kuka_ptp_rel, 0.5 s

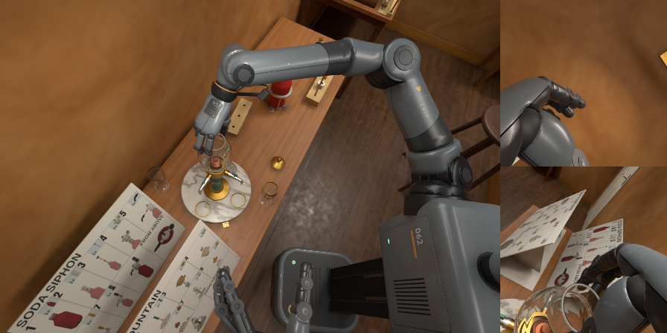R joints -67 140 69 77 147 -61 -52, 606 -290 379, 0 0 -100, 48 88 0, 54, tips 17 12 124, 27 81 125, 6 83 125, -13 40 66. L joints 31 49 7 130 -114 49 -77, 477 55 617, 20 -98 7, -98 -20 -2, 96, tips 17 13 122, 29 -106 123, 6 -107 125, -18 -107 121. Torso joints 727. Base. Camera 537 85 1012, -5 -44 -90, -99 -10 10

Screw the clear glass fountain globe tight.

R: PTP_REL {A1 19.82, A2 -3.46, A3 -21.71, A4 20.62, A5 -20.68, A6 20.66, A7 48.85}
R: GRIP(33.2)
R: SET_thumb({thumb_x 4.6, thumb_y 42.0, thumb_z -14.0})
R: SET_index({index_x -2.2, index_y -21.4, index_z -5.0})
R: SET_middle({middle_x 0.0, middle_y -22.6, middle_z -6.7})
R: SET_ring({ring_x 0.1, ring_y 0.3, ring_z -4.6})
L: PTP_REL {A1 -0.18, A2 -0.04, A3 -0.05, A4 -0.23, A5 0.16, A6 -0.22, A7 -0.34}
